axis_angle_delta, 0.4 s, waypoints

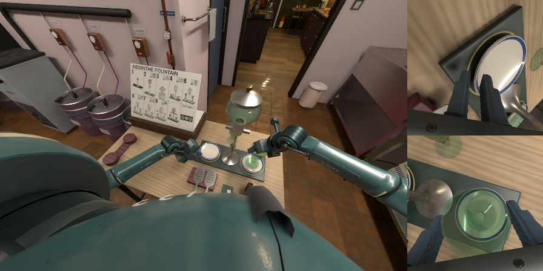R 521 -82 143, 38 23 -90, 52 -86 0, 77. L 458 188 47, 47 -36 -81, 64 -49 59, 14. Base. Head 20 49. Camera 103 27 642, 62 23 -75, 35 -94 0

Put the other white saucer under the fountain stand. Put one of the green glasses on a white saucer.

right position: 0.1 0.0 -0.9; gripper: 9.8
left position: 1.8 -0.5 4.6; rotation: 0.28 -0.37 -0.89 9.1
